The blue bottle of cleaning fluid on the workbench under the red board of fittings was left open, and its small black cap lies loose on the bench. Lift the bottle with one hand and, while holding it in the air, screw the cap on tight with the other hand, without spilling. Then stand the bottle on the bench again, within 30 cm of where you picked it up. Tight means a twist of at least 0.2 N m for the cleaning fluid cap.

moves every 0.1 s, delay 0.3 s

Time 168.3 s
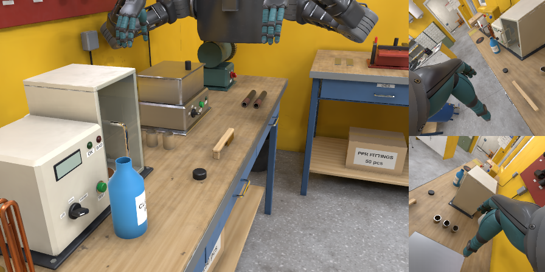C524 R447548552500600499469499405096t515488623i521606624m504606625r487607622e411555634 L548541518500600499531501595096t515512623i521394624m504394625r487393622e628540571

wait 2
Ri501500500r500489501
Ri502500500m501500500r500458494
Ri502500500m502500500r502437467
Rm502500500r503449447
Rr502477457
Rr501496479
Rr500499493
Rr500500495
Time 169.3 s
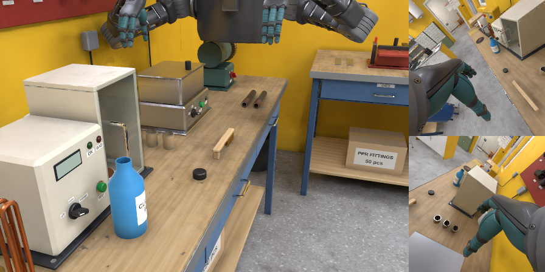C524 R447548552500600499469499405096t515488623i523605624m506606625r489543591e411555634 L548541518500600500531501595096t515512623i521394624m504394625r487393622e628540571

B501500500
Rr500501498 B503500500
B506500500
B508500500
B508500500
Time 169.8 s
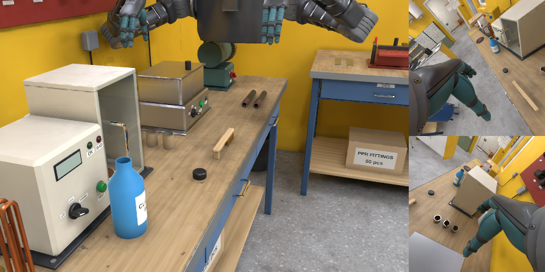C524 R447548552500600499469499405096t515488623i523606624m506606625r490540567e411555634 L548541518500600500531501595096t515512623i521394624m504394625r487393622e628540571

B506500500
hold
hold
hold
hold
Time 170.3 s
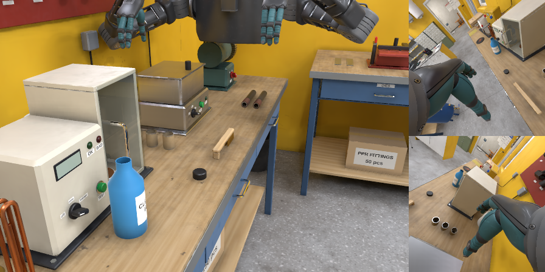C524 R446548548500600499469499405096t515488623i523606624m506606625r490540566e410555630 L546540514500600499531501595096t515512623i521394624m504394625r487393622e626540568

hold
hold
hold
hold
hold
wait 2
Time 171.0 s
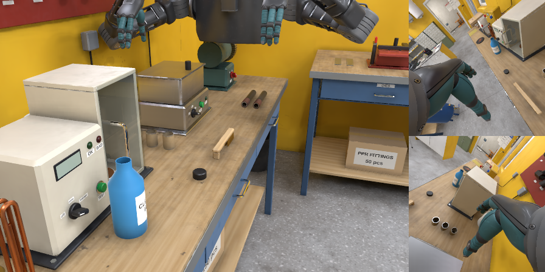C524 R446548548500600499469499405096t515488623i523606624m506606625r490540566e410555630 L546541514500600500531501595096t515512623i521394624m504394625r487393622e626540567

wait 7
R509509491t500509501i500488501m500491500 L497507497501499505500
R521517482t500512501i500485501m500488500 L495514494502498510500
R537523476500498500500t500513501i501487500m500488500 L493522491503497515500
R549522477500495500500t500511500i501496500m500489500 L491525489503496518500
R558516485500494500500t500506500i500497500m500495500 L489529488504496520500
R562507495500493500500t500504500m500495500 L489529488504496520500
R563497504500493500500t500505500i500495500m500498500 L489529488504496520500
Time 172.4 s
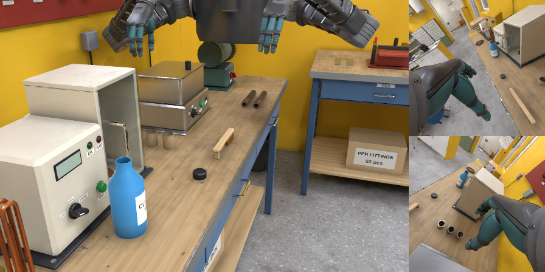C524 R457555541500600500470500404076t515501624i524590625m506594625r490540566e415557626 L543547512484599502528503596096t515512623i521394624m504394625r487393622e629544569

R562491511500493500500t500501500i500499500m501500500e526492477 L489530488504496520500
R562487515499493500500m500499500e517477479 L489530488504496520500
R561485517500493499500e511462480 L489530489504496520500
R560485517500493499500m500499500e510451481 L488529489504496520500
R560485517500493499500e514444482 L488530488503496520500
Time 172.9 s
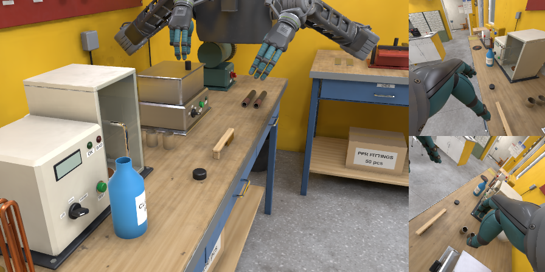C524 R489555542500600500482500402065t515507624i524587625m506588625r490540566e430557613 L537562505450586506520505598096t515512623i521394624m504394625r487393622e633556576

R560485517500493500500e519442484 L488530488503496520500
R560485517501493500500e525440487 L488531489504496520500
R561485517501493499500e533451488 L488530489504495520500
R558486517500493499500e537459491 L488531490504496519500
R549487514500494499500e532470494 L490524492503497515500
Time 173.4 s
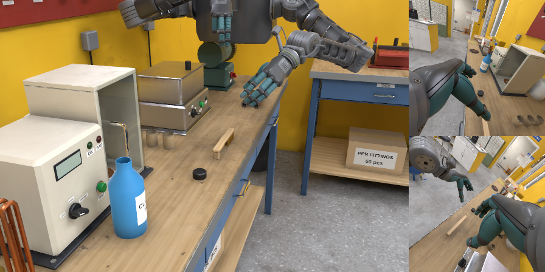C524 R520548552499600499495499400066t515507624i524587625m506587625r490540566e437532604 L530576499422563506512505599096t515512623i521394624m504394625r487393622e633568582

R535491510500496500500 L493518493502497511500
R518495505 L496509496501498506500
R506498502
R500500499500500499500
L500500500500500500500
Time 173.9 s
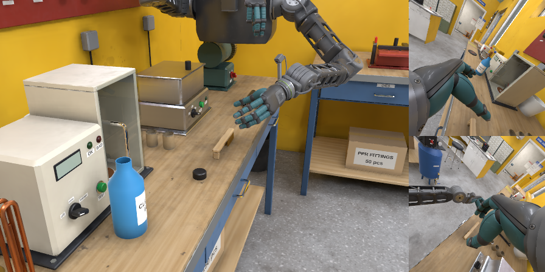C524 R544542560499600500504500400066t515507624i524587625m506587625r490540566e454513600 L524588494408539503505502600096t515512623i521394624m504394625r487393622e628579587

L500500500
hold
B505500500
B515500500
B526500500
B537500500
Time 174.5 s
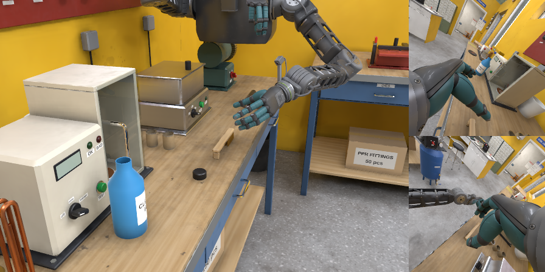C524 R545542560500600500504500400066t515507624i524587625m506587625r490540566e455513600 L524588494408538503504503600096t515512623i521394624m504394625r487393622e627580587

B546500500
B555499501
B561499501
B566500500
B569500500
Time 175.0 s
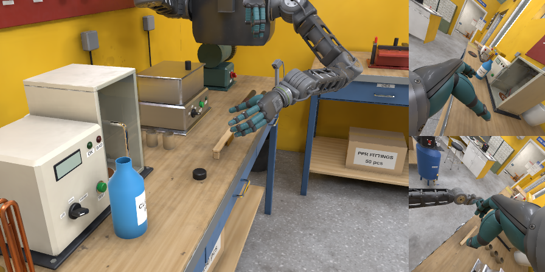C524 R540542547500600500504500400066t515507624i524587625m506587625r490540566e450513586 L520588481408538503504502600096t515512623i521394624m504394625r487393622e623580573

B570499500
B570499501
B568500500
B564500500
B558500500
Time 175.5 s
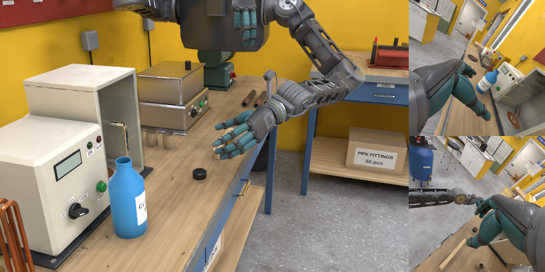C524 R529542514500600500505500400066t515507624i524587625m506587625r490540566e440513554 L509588448408538503504503600096t515512623i521394624m504394625r487393622e612580541

B551500501
B543499501
B533499500
B523500500
B512500500
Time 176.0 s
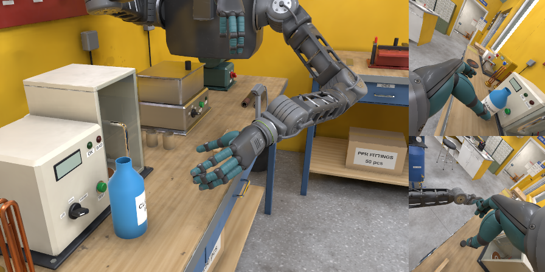C524 R519542483500600500505500400066t515507624i524587625m506587625r490540566e430513523 L499588417408538503504503600096t515512623i521394624m504394625r487393622e602580511

hold
hold
hold
hold
hold
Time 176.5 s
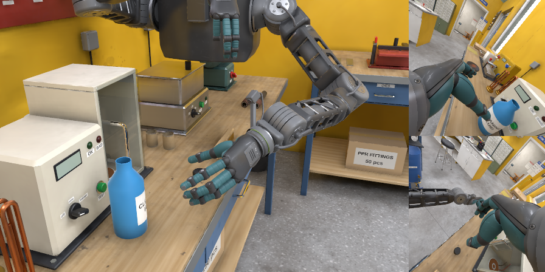C524 R516542473500600500505500400066t515507624i524587625m506587625r490540566e426513513 L496587407408539503504503600096t515512623i521394624m504394625r487393622e598580500

hold
hold
hold
R496515500500499500500 L497504501500500501500
R492532500500497500500 L494509503
R487550501500496500500 L491514505501501502500
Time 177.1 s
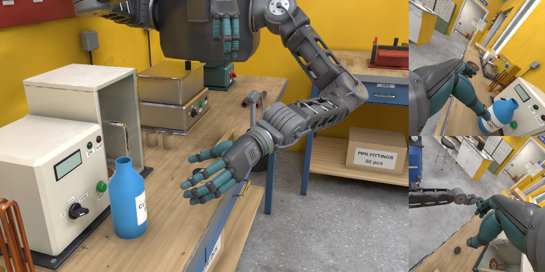C524 R516542474500600500505500400066t515507624i524587625m506587625r490540566e426513513 L496588408408539503504503600096t515512623i521394624m504394625r487393622e598580501

R486558501500495500500 L489515506501501503500
R486563501500494500500e477531505 L488516506501501504500
R486564501500494500500e479528506 L488517506501501504500
R486564501500494500500e480530508 L489517506501501503500
R486563500500495500500e484531508 L489517506501501503500
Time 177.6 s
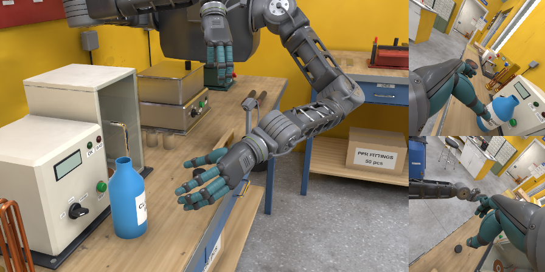C524 R512560474500600500510500400066t515507624i524588625m506588625r490540566e419523513 L492592409407536504505502600096t515512623i521394624m504394625r487393622e596582502

R485563500500495500500e484531510 L489516506501501503500
R484562500500495499500e485528511 L488516506501501503500
R484555499500496499500e487525511 L489515505501501503500
R486546498500497500500e491520509 L491513504501500503500
R489534498 L494509503500500502500
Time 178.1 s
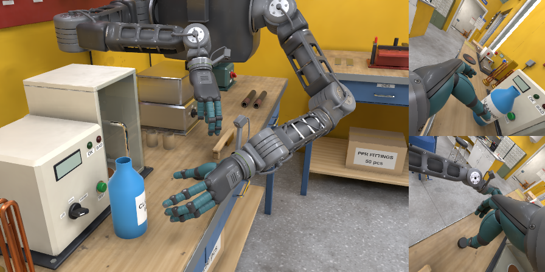C524 R504593473500600500520500402066t515506624i524588625m506588625r490540566e410539517 L486601412405530506507501600096t515512623i521394624m504394625r487393622e591587503

R492524499 L496506502
R495513499 L498504501
R498506499 L499502501
R499502499
L500500500
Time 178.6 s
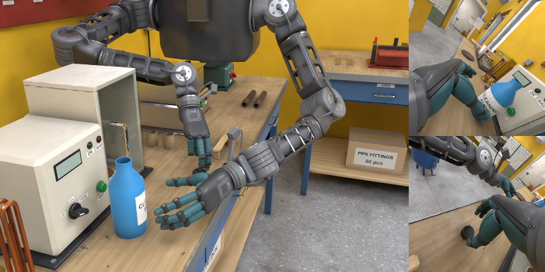C524 R498615473500600500525500403066t515506624i524588625m506587625r490540566e405549521 L482606414404526507507500600096t515512623i521394624m504394625r487393622e586591506

hold
hold
hold
R500507502t500503500i500499500m500499500
R500514504t500507500i500497500m500497500r500500498
R500519504t500505500i500495500m500495500r501500500
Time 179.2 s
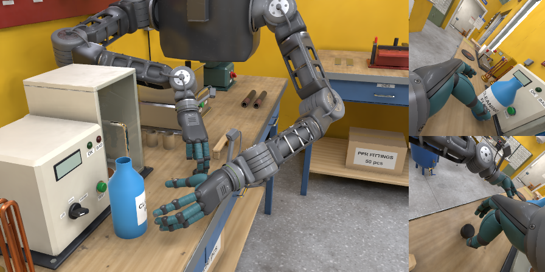C524 R497617472500600500524500403066t515506624i524588625m506587625r490540566e405550522 L482607414404526507507500600096t515512623i521394624m504394625r487393622e586591506

R500518503t500505500i500495500m500495500r500500501
R500514501t500504500i500495500m500495500r500500501e501505501
R500508500t500504500i500495500m500495500e500501500
R500504500t500504500i500495500m500495500
Rt500504500i500495500m500495500
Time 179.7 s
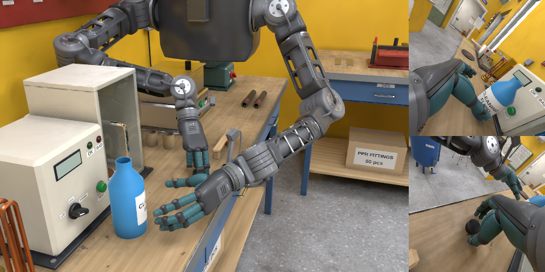C524 R497624474500600500525500403055t515513624i524582625m506582625r490540566e405554523 L482607414404526507507500600096t515512623i521394624m504394625r487393622e586591506

Ri500495500m500495500
Rt500504500i500495500m500495500
Rt500504500i500495500m500495500
Rt500504500i500495500m500495500
Rt500504500i500495500m500495500
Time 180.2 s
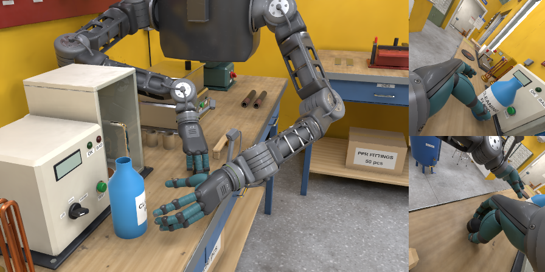C524 R497625474500600500524500403041t515518624i524575625m506575625r490540566e405554523 L482607414404526507507500600096t515512623i521394624m504394625r487393622e586591506

Rt500499500i500499500m500495500
Rt500502500i500499500m500499500
Rt500507499i500497499m500498499r500500498
Rt500510498i500496499r500500497
Rt500510498i500495499m500496498r500500497
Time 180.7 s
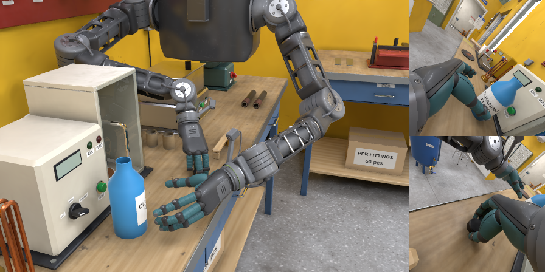C524 R497625474500600500524500403035t515520625i524570626m506568626r490540566e405554523 L482607414404526507507500600096t515512623i521394624m504394625r487393622e586591506

Ri499495499r500500497
Rt501508499r500500497
R500498500r500500497 L498500501
R500489500 L489502504
R499479500m500496499r500501498 L477504508t500499500r500503500
R498468499 L464505510t500494502i500503501m500502500
